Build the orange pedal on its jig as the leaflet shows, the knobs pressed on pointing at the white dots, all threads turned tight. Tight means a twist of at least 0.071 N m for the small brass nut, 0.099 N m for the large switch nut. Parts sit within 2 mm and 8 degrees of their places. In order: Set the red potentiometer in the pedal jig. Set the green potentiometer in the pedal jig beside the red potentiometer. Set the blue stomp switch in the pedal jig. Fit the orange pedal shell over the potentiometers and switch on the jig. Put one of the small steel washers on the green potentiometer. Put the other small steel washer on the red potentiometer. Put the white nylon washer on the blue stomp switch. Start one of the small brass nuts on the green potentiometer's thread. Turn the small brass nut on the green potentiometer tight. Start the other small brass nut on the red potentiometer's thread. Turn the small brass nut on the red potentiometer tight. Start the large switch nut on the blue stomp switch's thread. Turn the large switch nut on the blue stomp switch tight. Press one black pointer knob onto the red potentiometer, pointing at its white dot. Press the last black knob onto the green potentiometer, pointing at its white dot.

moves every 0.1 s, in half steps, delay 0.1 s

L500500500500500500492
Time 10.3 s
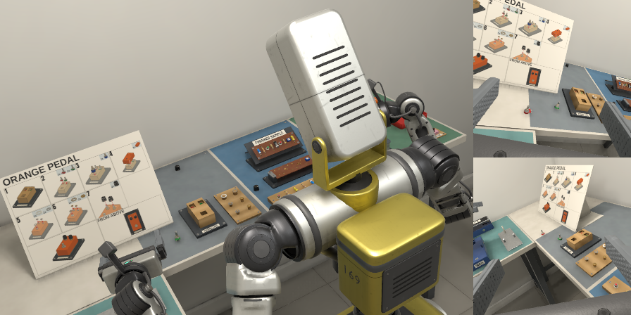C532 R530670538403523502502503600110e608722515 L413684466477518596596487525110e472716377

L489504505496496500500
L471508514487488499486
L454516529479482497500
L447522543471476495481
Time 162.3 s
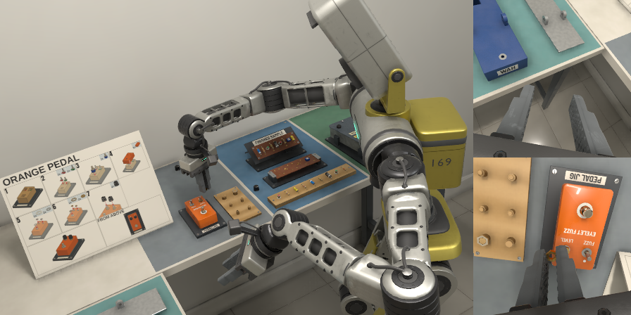C532 R441724565501600500440500420011e500675608 L461707459428567514519500598040e545664394

R457492489501430502500
R463494490500440500500
R473500491500454500500
R482504495499466503500
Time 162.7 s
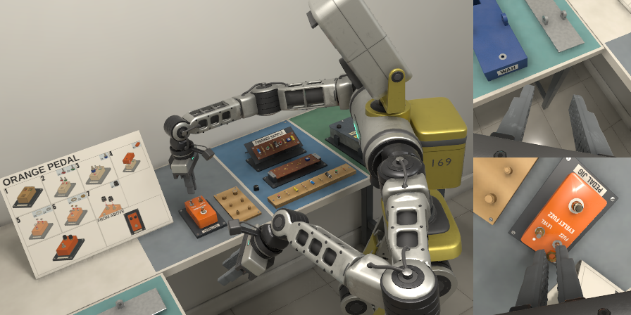C532 R432722563501600500485500401011e496671597 L461707459428567514519500598040e545664394

R489512498501482502500
R494518499500494500500
R497514499
hold
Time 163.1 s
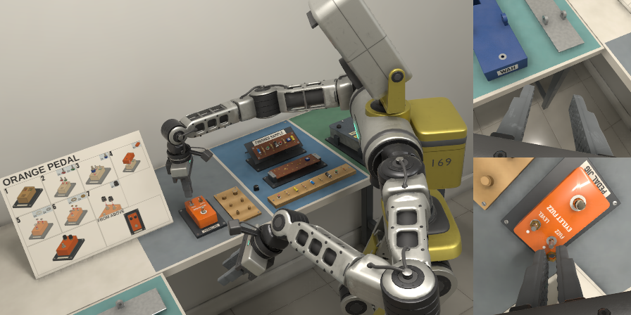C532 R430725562501600500497500400011e495671593 L461708459428567514519500598040e545664394

hold
hold
R500502500
R501506502
R501510502
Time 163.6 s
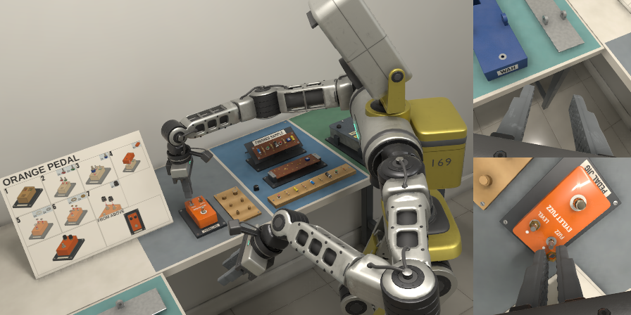C532 R430726562500600500497500400011e495671593 L461707459428567514519500598040e545664394

R500512500
R500512500
R500510500
R500510500
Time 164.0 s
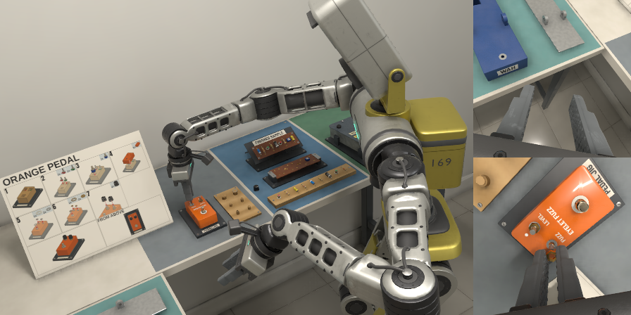C532 R430728562500600500497500400011e495673593 L461707459428567514519500598040e545664394

R500512500
R500512500
R500510500
R500510500
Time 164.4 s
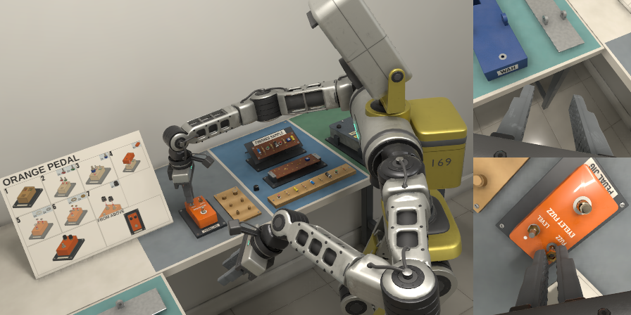C532 R430730562500600500497500400011e495674593 L461707459428567514519500598040e545664394

R500510500
R500510500
R500510500
R502508499
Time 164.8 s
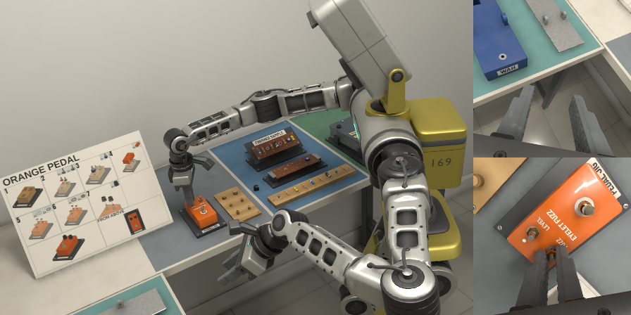C532 R430732562500600500497500400011e495675593 L461707459428567514519500598040e545664394

hold
hold
R500500500
hold
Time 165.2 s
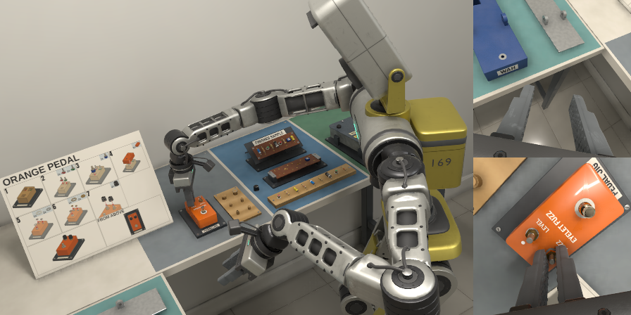C532 R430733562500600500497500400011e495675593 L461707459428567514519500598040e545664394

R500500500500526500500
R500500500500572500500
R500500500500606500500
R500500500500616500500
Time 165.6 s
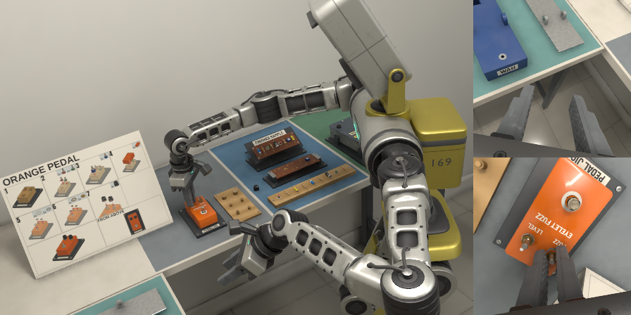C532 R430733562500600500462500407011e495675593 L461707459428567514519500598040e545664394

R500500500500618500500
R500500500500618500500
R500500500500618500500
R500500500500618500500e501512497
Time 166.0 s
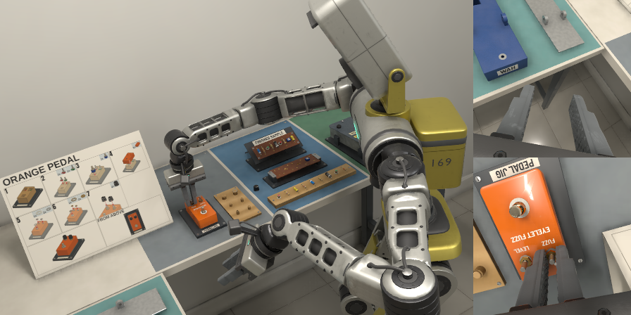C532 R430734562500600500404500471011e496676593 L461707459428567514519500598040e545664394

R500500500500618500500
R500500500500616500500
R500500500500616500500
R498500501500618500500
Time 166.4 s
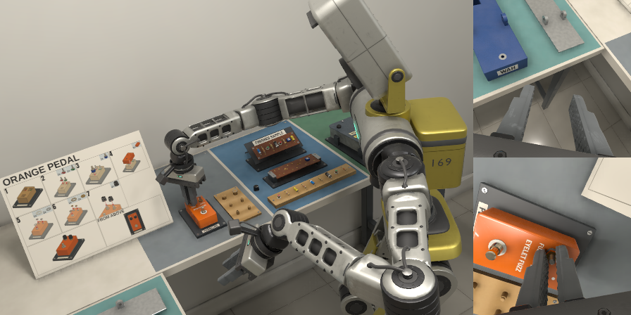C532 R430734562500600499416501555011e496678593 L461707459428567514519500598040e545664394

R498500501502618499500
R499500498502618499500
R499500498501618502500
R500500500501618502500
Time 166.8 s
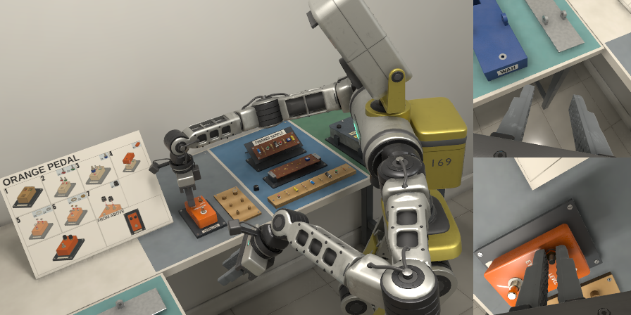C532 R430734562501600500490500600011e496679592 L461707459428567514519500598040e545664394

R500500500500618500500
R500500500500616500500
R500500500500616500500
R500500500500618500500e504514495
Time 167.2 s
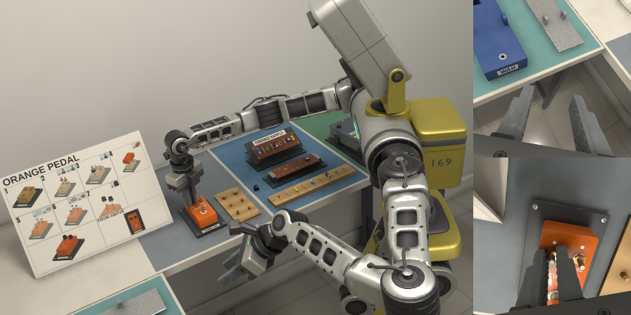C532 R430734562500600500570500571011e496680592 L461707459428567514519500598040e545664394

R498500501500618500500
R500500500500618500500
R500500500500618500500
R500500500500618500500
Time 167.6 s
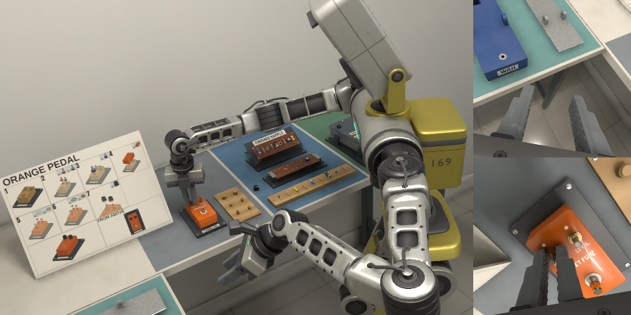C532 R430734562500600500600500490011e497682591 L461707459428567514519500598040e545664394

R500500500500564500507
R500500500500470500500
R500500500500404500500
R500500500500384500500
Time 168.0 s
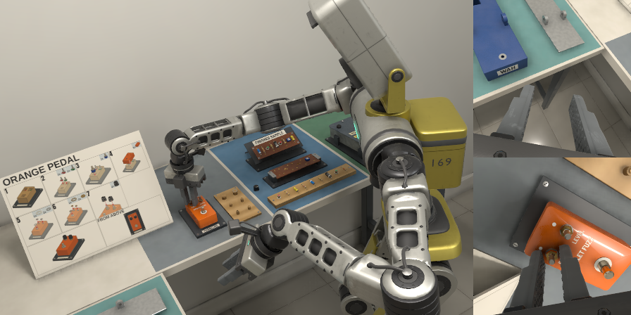C532 R430734562500600500597500474018e497683591 L461707459428567514519500598040e545664394

R500500500500382500500
R500500500500380500500
R500500500500380500500
R500500500500382500500
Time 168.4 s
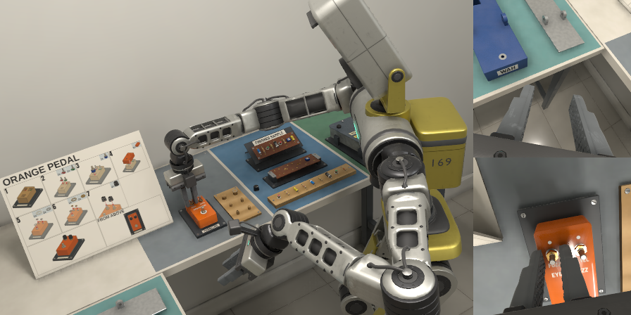C532 R430734562500600500587500550018e496681591 L461707459428567514519500598040e545664394

R500500500500382500500
R500500500500382500500
R500500500498382501500
R500500500498380501500
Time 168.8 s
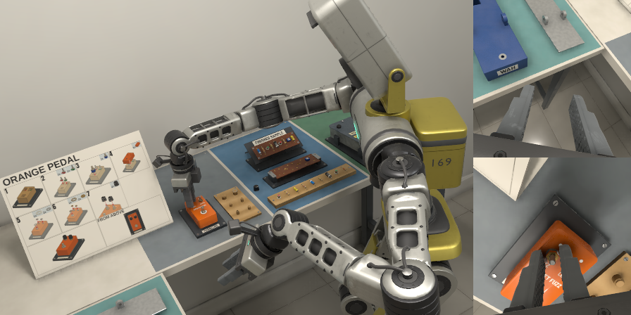C532 R430734562500600500505500600018e496679592 L461707459428567514519500598040e545664394

R498500501500380500500
R500498500500382500500
R500498500500382500500
R500500500500382500500
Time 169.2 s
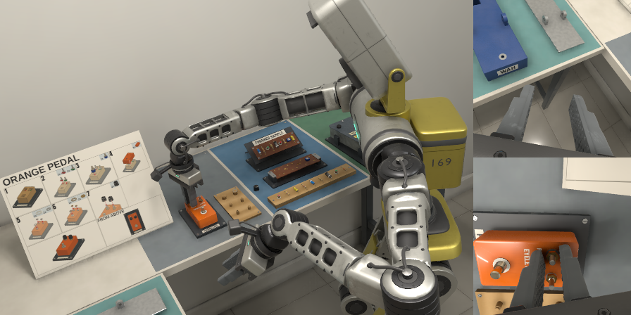C532 R430733562500600500425500566018e496678592 L461708459428567514519500598040e545664394

R500502500500382500500e499502498
R500500500500380500500
R500500500500380500500
R500500500500382500500
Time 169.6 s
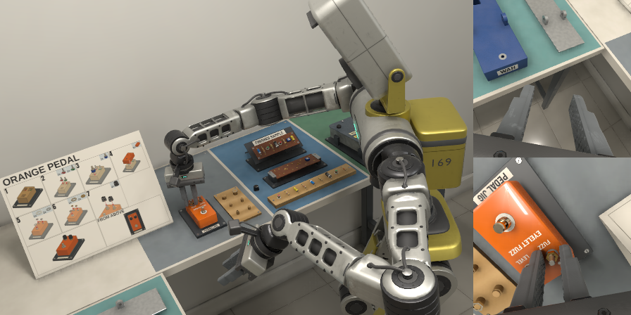C532 R430734562500600500401500483018e496677593 L461708459428567514519500598040e545664394

R500500500500382500500
R500500500500382500500
R500500500500382500500
R500500500500382500500
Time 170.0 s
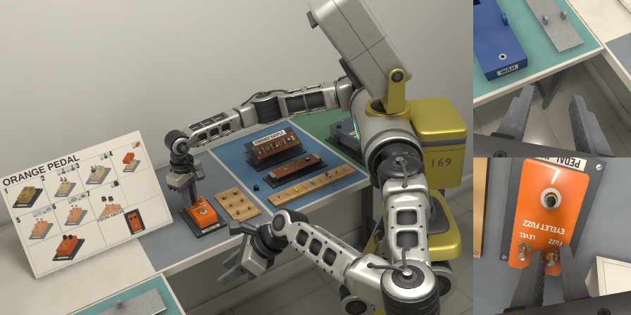C532 R430734562500600500451500413018e496676593 L461707459428567514519500598040e545664394

R500500500500408500500
R500500500500454500500
hold
hold
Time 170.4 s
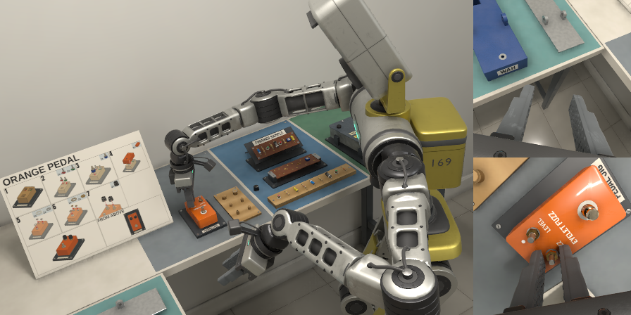C532 R430734562499600500502500400018e496675593 L461707459428567514519500598040e545664394

R500500500500550500495
R500500500500600500500
R500500500499618498495
R500500500499618498496
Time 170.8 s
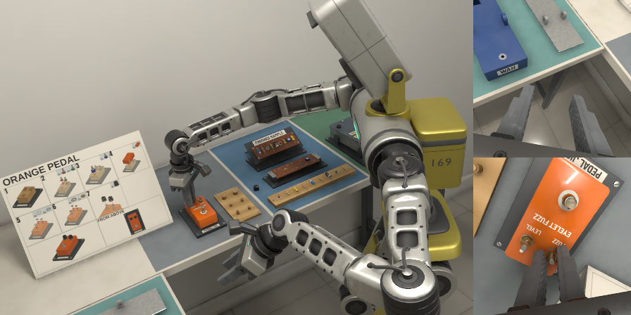C532 R430734562500600500457500410013e496675593 L461707459428567514519500598040e545664394

R500500500500618500500
R500500500500620500497e501512497
R500500500500620500497
R499500498500618500497
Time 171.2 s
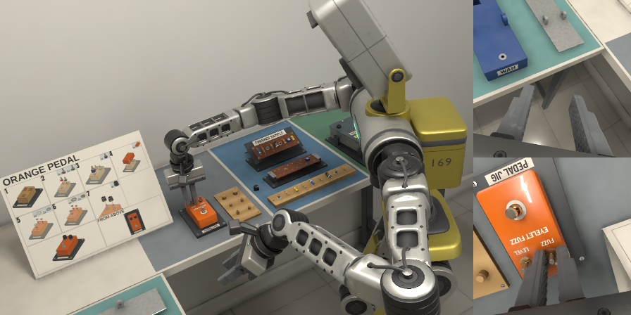C532 R430734562500600500403500478012e496677593 L461707459428567514519500598040e545664394

R499500498500618500497
R499500498500618500497
R500500500500618500497
R500500500500620500505
